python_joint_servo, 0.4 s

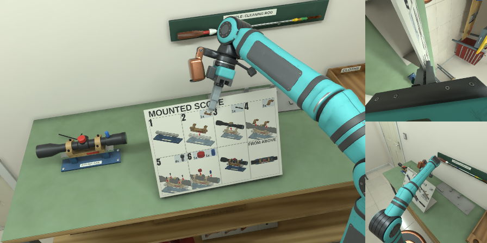R joints -19 2 88 35 108 -59, 535 294 1107, -47 41 -78, -86 -1 51, 3. Base. Camera -147 447 1757, 69 -6 -72, -15 -99 -7
arm.servo_j([-0.334, 0.029, 1.532, 0.614, 1.892, -1.023])
arm.gripper.move(0.003)
base.move(0.000, 0.000, 0.000)

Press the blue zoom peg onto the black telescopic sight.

arm.servo_j([-0.254, 0.106, 1.447, 0.596, 1.948, -1.085])
arm.gripper.move(0.000)
